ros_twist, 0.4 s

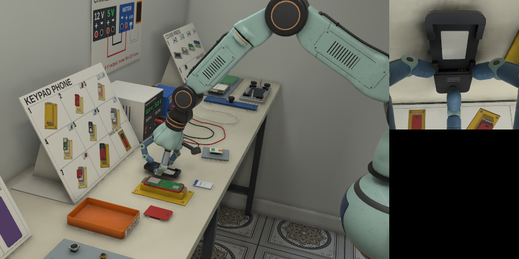R 613 99 18, 31 7 -95, 34 92 18, 39, tips 0 -33 134, 26 17 133, -17 9 128. Base. Camera 17 1185 654, 37 -85 -38, -90 -44 9

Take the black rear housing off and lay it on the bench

twist: {linear: {x: 0.002, y: -0.002, z: -0.016}, angular: {x: 0.00, y: 0.00, z: 0.00}}
gripper: {position: 0.042}
thumb: {thumb_x: 0.000, thumb_y: -0.027, thumb_z: 0.014}
index: {index_x: 0.019, index_y: 0.031, index_z: 0.014}
middle: {middle_x: -0.005, middle_y: 0.004, middle_z: 0.000}
cmd_vel: {linear: {x: 0.000, y: 0.000}, angular: {z: 0.000}}
